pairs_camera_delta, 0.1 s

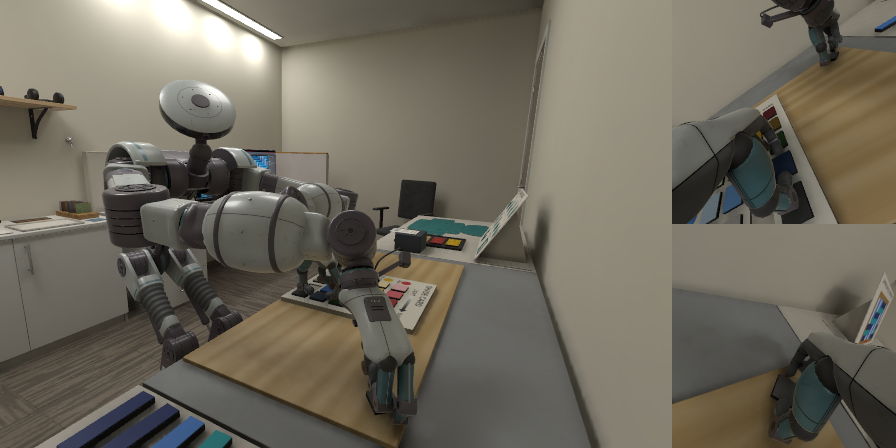R 70 267 490, -3 98 19, 24 20 -95, 26, tips 24 25 134, 25 91 135, 9 54 92. L -39 186 833, -2 98 19, -90 -10 43, 19, tips 25 -30 133, 26 -84 136, 9 -55 79. Base. Camera 368, 3 -98 -19

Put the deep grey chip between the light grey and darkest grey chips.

R: position x=+0 y=+1 z=+0 grip=-7 thumb thumb_x=+0 thumb_y=+6 thumb_z=-1 index index_x=+1 index_y=-5 index_z=+0 middle middle_x=+0 middle_y=+0 middle_z=+0 | L: position x=+0 y=+2 z=+1 rotation rx=+0.1 ry=+0.1 rz=+0.0 grip=-3 thumb thumb_x=+0 thumb_y=-1 thumb_z=+0 index index_x=+0 index_y=+2 index_z=+0 middle middle_x=+0 middle_y=+0 middle_z=+0 | base forward=+0 left=+0 turn_left=+0.0
